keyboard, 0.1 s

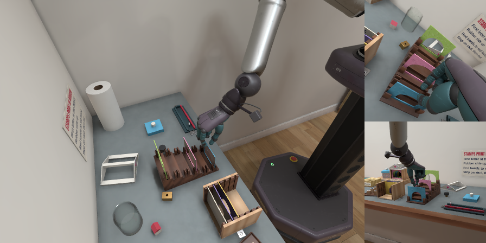R 56 522 443, -8 100 -3, -94 -9 -32, 2, tips 15 34 124, 16 59 126, 6 44 74, -10 40 66, -22 39 60. Base. Camera 628, -5 68 73, 100 7 0

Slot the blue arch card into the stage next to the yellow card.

> f4 x2 index 0 -2 0
